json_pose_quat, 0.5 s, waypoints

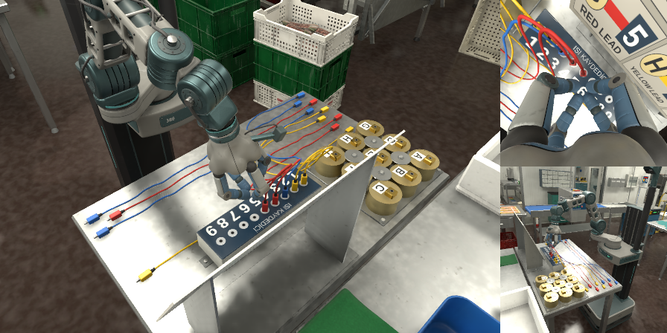R 606 -79 114, 21 19 -96, 3 -98 -19, 14, tips 0 -20 155, 19 0 154, 0 12 152, -13 0 152. Base. Camera 1009 -427 717, -53 46 -71, 66 75 -1
{"arm": {"position": [0.606, -0.079, 0.114], "rotation": [0.096, -0.990, -0.005, -0.105], "gripper": 0.014, "thumb": [0.000, -0.020, 0.155], "index": [0.019, 0.000, 0.154], "middle": [0.000, 0.012, 0.152], "ring": [-0.013, 0.000, 0.152]}, "base": [0.000, 0.000, 0.000]}

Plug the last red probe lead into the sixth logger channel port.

{"arm": {"position": [0.508, -0.183, 0.160], "rotation": [-0.088, -0.980, -0.172, -0.048], "gripper": 0.030, "thumb": [0.000, -0.024, 0.157], "index": [0.025, 0.000, 0.157], "middle": [0.000, 0.025, 0.157], "ring": [-0.025, 0.000, 0.157]}, "base": [0.000, 0.000, -0.001]}
